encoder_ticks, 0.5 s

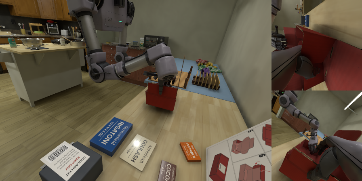R joints 12 3 107 66 -106 -65, 433 -101 980, -1 36 -93, -4 93 36, 59, tips 16 3 124, 23 77 125, 5 77 125, -14 78 121, -35 79 110. L joints -7 -6 105 43 -65 -123, 463 116 852, 73 -8 -68, 11 99 0, 0, tips 13 -42 123, 21 -58 127, 5 -52 124, -11 -47 120, -29 -49 109. Torso joints 554. Base. Camera 505 -726 1241, -30 85 -44, 93 37 7
2184,2086,3268,2797,845,1306,59,16,3,124,23,77,125,5,77,125,-14,78,121,-35,79,110,1964,1984,3239,2535,1311,650,0,13,-42,123,21,-58,127,5,-52,124,-11,-47,120,-29,-49,109,554,0,0,2048

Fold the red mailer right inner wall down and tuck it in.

2167,1971,3155,2663,888,1179,36,15,27,123,23,77,125,5,77,125,-13,78,121,-34,79,110,1968,1981,3214,2534,1308,639,1,19,-71,109,19,-39,118,5,-47,122,-10,-45,120,-29,-49,109,553,0,0,2049
